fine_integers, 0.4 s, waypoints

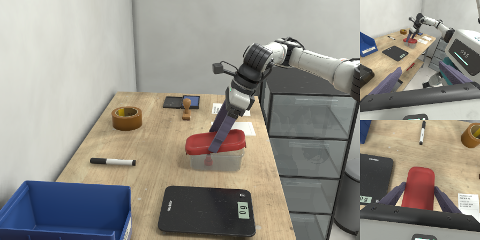R 344 -512 971, 27 -28 -92, -71 -71 1, 97. L 408 58 1158, -31 -82 -49, -94 19 29, 128. Camera 1008 134 1464, -58 -70 -43, -77 64 0
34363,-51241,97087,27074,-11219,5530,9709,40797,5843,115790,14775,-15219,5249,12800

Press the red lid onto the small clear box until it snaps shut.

33866,-50782,96200,26651,-11058,6472,8680,40786,5850,115795,14774,-15220,5251,12800
